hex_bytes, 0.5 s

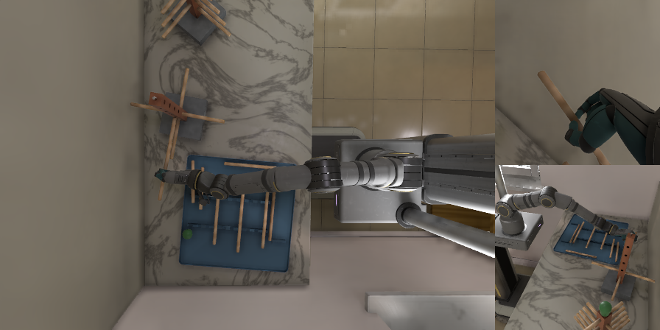R -255 964 -54, -61 75 25, -76 -64 7, 1, tips 15 28 91, 15 47 92, 5 37 53. Base. Camera 1106, 3 100 -3, 100 -3 0

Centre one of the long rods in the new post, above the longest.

7A87FA811800800800FFF800800800800800800800800800800800800
